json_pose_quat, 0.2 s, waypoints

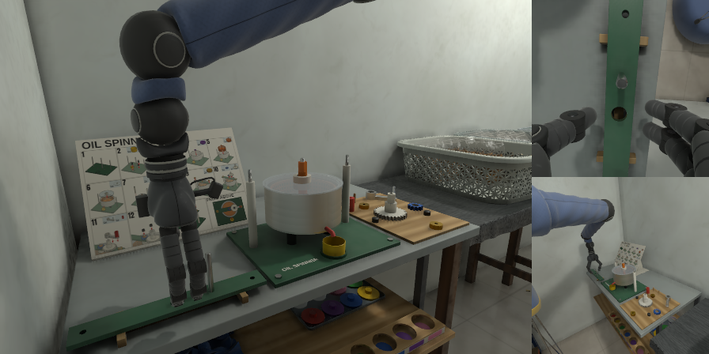R 762 266 65, 0 -1 -100, -93 37 -1, 58, tips 0 -41 176, 15 40 178, -15 39 178. Base. Camera 348 505 353, 65 -72 -25, -75 -66 -4
{"arm": {"position": [0.762, 0.266, 0.065], "rotation": [0.000, 0.561, -0.828, 0.004], "gripper": 0.058, "thumb": [0.000, -0.041, 0.176], "index": [0.015, 0.040, 0.178], "middle": [-0.015, 0.039, 0.178]}, "base": [0.000, 0.000, 0.000]}

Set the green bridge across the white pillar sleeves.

{"arm": {"position": [0.763, 0.266, 0.066], "rotation": [-0.001, 0.562, -0.827, 0.004]}}
